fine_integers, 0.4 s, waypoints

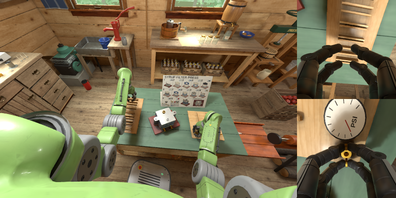R 455 -290 34, 0 0 -100, -93 -37 0, 0, tips 18 -8 147, 18 8 147, -18 8 147, -18 -8 147. L 555 283 170, 0 0 -100, -23 97 0, 14, tips 18 15 146, 18 -15 146, -18 -15 147, -18 15 147. Base. Camera 105 18 840, 58 14 -80, 24 -97 0
45523,-29048,3435,26006,-17594,-14,0,1843,-814,14672,1842,777,14693,-1842,754,14710,-1842,-827,14694,55536,28277,17029,-3701,31188,-59,1426,1848,1497,14627,1842,-1528,14648,-1842,-1537,14670,-1842,1464,14670,0,0,0

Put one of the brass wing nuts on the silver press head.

45565,-29078,3692,26007,-17596,-6,0,1843,815,13823,1842,-1623,13293,-1842,-1646,13310,-1842,1573,13294,55534,28287,17035,-3700,31186,-66,1430,1849,1436,14627,1842,-1599,14702,-1842,-1513,14662,-1842,1450,14599,-14,10,2
